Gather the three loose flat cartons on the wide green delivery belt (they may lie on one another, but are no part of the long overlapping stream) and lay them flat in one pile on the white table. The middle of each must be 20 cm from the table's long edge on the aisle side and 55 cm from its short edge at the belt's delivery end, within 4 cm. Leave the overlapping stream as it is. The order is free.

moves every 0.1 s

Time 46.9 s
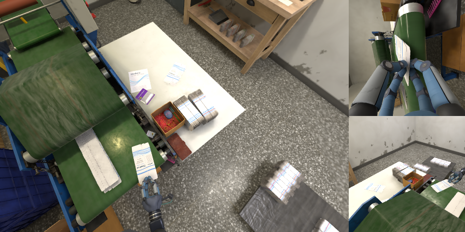C569 R463704235469531590440567456003t500491647i510500647m501509647r490500646e494627146

Rt500528479i461499467m499461466r535500470
Rt500527481i463499469r534501472
Rt500526481r534501472
R500501500m499462468
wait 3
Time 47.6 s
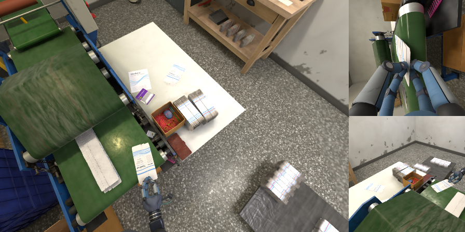C569 R463704236469530590440567457000t500493646i508501646m501509647r492499645e494627147

R500486500501500500500
R501472500503500501500
R503466498504501502500
R505465498504502502500
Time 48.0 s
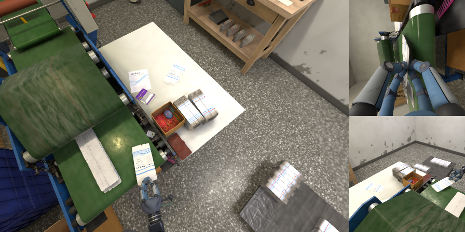C569 R464695235469527591439568459000t500493646i508501646m500508646r492499645e495623141

R510464494504506502500t500525482i465498471m500462468
R517464491505510502500
R521464488505513501500
R521467488505513500500
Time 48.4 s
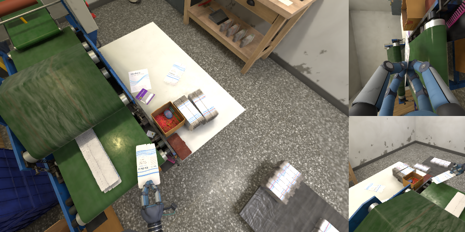C569 R470679232481521596433569472000t500493646i507501646m499508646r492499645e491615130

R513480492504508500500
R505493498502503500500
hold
R500500500
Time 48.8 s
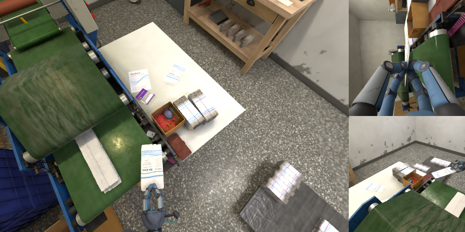C569 R474674230488518598431569479000t500493646i507501646m499508646r492499645e487611126

hold
B505500500
B512500500
B522500500
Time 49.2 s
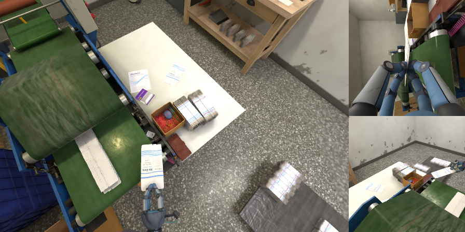C569 R474674230488518598431569479000t500493646i507501646m499508646r492499645e487611126

B530500500
B539500500
B546500500
B553499500
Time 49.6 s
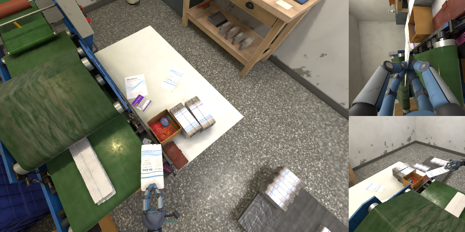C569 R474674230488518598431569479000t500493646i507501646m499508646r492499645e487611126

B558499500
B563499500
B567499500
Rt499525482i466498472m501462467 B570499500
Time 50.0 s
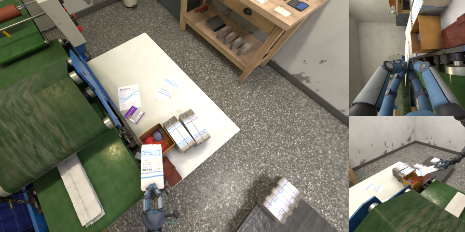C569 R474674230488518598431569479000t500493646i507501646m499508646r492499645e487611126

B571500499
B571500499
B571499500
B569499500
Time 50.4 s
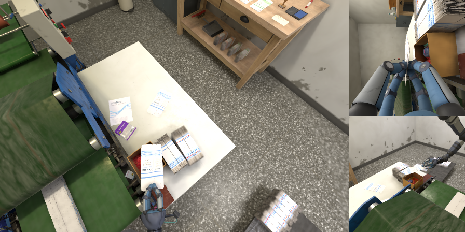C569 R474674230488518598431569479000t500493646i507501646m500508646r492499645e487611126

B566499500
B561500500
B556500500
B550500500
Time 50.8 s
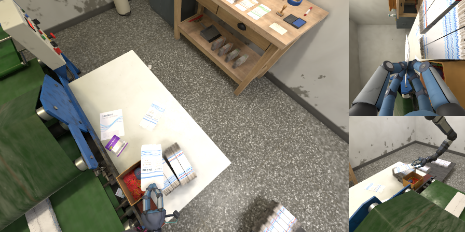C569 R474674230488518598431569479000t500493646i507501646m500508646r492499645e487611126

B543499500
B535499500
Rt499525482 B527500500
Rt499525482 B518500500
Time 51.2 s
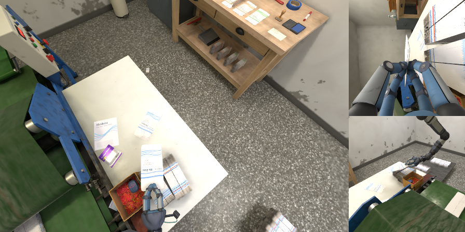C569 R474674230488518598431569479000t500493646i507501646m500507646r492499645e487611126

Rt499525482 B509500500
Rt499525482 B503503497
Rt499525482i466497473 B502510490
Rt499525482 B505521479
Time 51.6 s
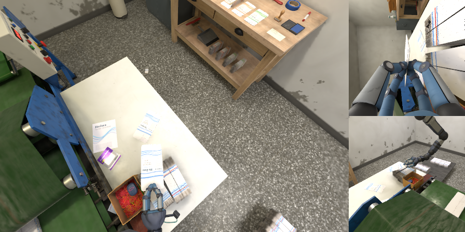C569 R474674230488518598431569479000t500493646i507501646m500507646r492499645e487611126

Rt499525481i466497472m501462466 B509532468
Rt498525481 B512542459
Rt498525482 B514549451
Rt498525482 B515556444
